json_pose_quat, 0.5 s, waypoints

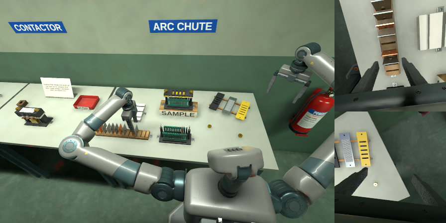R 602 -359 278, 0 0 -100, -58 -81 0, 128. L 440 497 111, 0 0 -100, 100 0 0, 66. Base. Camera -168 156 923, 67 13 -73, 13 -99 -6
{"right": {"position": [0.602, -0.359, 0.278], "rotation": [0.000, -0.952, 0.305, -0.001], "gripper": 0.128}, "left": {"position": [0.440, 0.497, 0.111], "rotation": [0.000, 0.707, 0.707, -0.001], "gripper": 0.066}, "base": [0.000, 0.000, 0.000]}

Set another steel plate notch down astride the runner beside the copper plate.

{"left": {"position": [0.441, 0.497, 0.088]}}
